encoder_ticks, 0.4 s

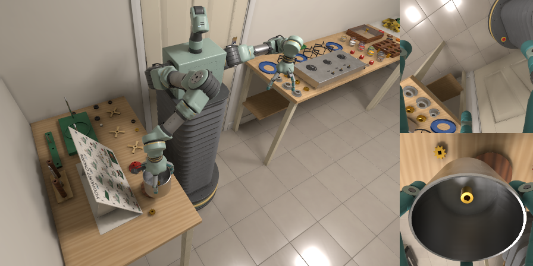R joints 119 -11 127 115 56 61 -75, 406 -396 165, 0 0 -100, -86 50 0, 113, tips 0 -63 147, 56 33 147, -56 33 147. L joints 134 97 -101 133 -138 157 -116, 241 442 286, 1 0 -100, 0 -100 0, 142, tips 0 82 147, 71 -41 147, -71 -41 147. Torso joints 429. Base. Camera 974 -607 1113, -55 40 -73, 52 85 7
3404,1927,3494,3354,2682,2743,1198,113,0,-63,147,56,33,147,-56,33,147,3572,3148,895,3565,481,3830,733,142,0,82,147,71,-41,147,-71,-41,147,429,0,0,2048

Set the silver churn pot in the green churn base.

3469,1988,3353,3436,2602,2802,1325,98,0,-27,143,9,5,137,-8,5,137,3572,3149,893,3565,482,3827,734,142,0,82,147,71,-41,147,-71,-41,147,430,0,0,2048
